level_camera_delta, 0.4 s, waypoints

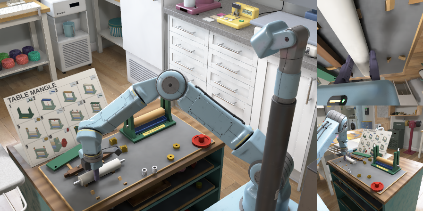R -244 969 1090, 0 100 0, 61 0 -79, 38. Base. Camera 1005, -1 52 85, 100 2 0

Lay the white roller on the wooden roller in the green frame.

R500497499500500500463 B500500500
